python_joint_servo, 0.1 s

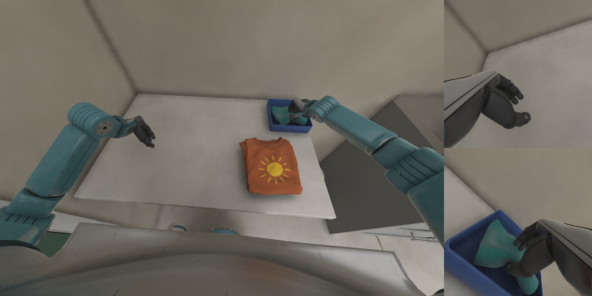R joints 61 37 -67 66 31 -38 45, 676 -286 899, 24 0 -97, 97 0 24, 38, tips 15 20 125, 21 73 125, 4 73 125. L joints 14 43 -8 122 35 -89 58, 440 304 943, -5 -31 -95, -89 -42 18, 30, tips 15 -24 124, 21 -69 125, 4 -69 125. Torso joints 357. Base. Head 5 56. Camera 122 6 1401, 56 4 -83, 8 -100 0
right.servo_j([1.070, 0.638, -1.175, 1.157, 0.543, -0.661, 0.791])
right.gripper.move(0.038)
right.move_thumb(0.015, 0.020, 0.125)
right.move_index(0.021, 0.073, 0.125)
right.move_middle(0.004, 0.073, 0.125)
left.servo_j([0.236, 0.756, -0.142, 2.134, 0.614, -1.549, 1.014])
left.gripper.move(0.030)
left.move_thumb(0.015, -0.024, 0.124)
left.move_index(0.021, -0.069, 0.125)
left.move_middle(0.004, -0.069, 0.125)
torso.move(0.357)
base.move(0.000, 0.000, 0.000)
head.move(0.080, 0.980)

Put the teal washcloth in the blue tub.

right.servo_j([1.076, 0.651, -1.171, 1.183, 0.549, -0.681, 0.790])
right.gripper.move(0.041)
right.move_thumb(0.015, 0.019, 0.125)
right.move_index(0.021, 0.075, 0.125)
right.move_middle(0.004, 0.075, 0.125)
left.move_thumb(0.015, -0.025, 0.124)
left.move_middle(0.004, -0.068, 0.125)
head.move(0.079, 0.980)
